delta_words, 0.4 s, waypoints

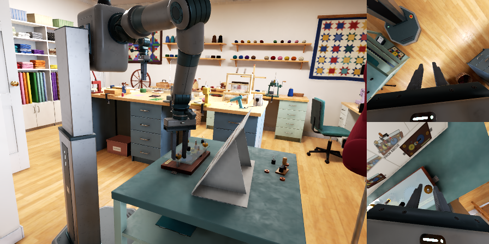R -4 376 920, 0 100 0, -91 0 -41, 37. L -288 103 1713, 0 100 0, -46 0 89, 31. Base. Camera 442, 1 24 97, 100 -4 0

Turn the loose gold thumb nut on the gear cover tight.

R left 1 up 1 ccw 38 L right 0 B500500501
